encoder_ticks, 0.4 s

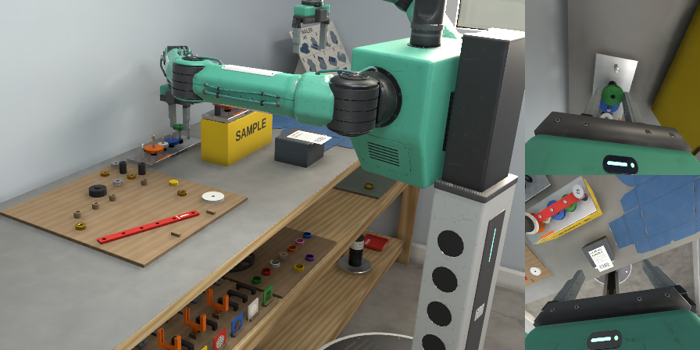R joints 120 34 -91 106 -62 98 -106, 489 -112 1184, 0 0 -100, 0 -100 0, 110. L joints 91 19 -94 55 93 -86 -40, 770 160 933, 0 -1 -100, -97 -24 0, 38. Torso joints 602. Base. Camera -630 1278 1496, 63 -68 -38, -72 -69 3
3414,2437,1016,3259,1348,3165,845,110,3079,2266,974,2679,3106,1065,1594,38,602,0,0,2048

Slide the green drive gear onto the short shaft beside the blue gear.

3414,2437,1016,3259,1348,3165,844,110,3069,2265,974,2675,3100,1073,1592,0,602,0,0,2048
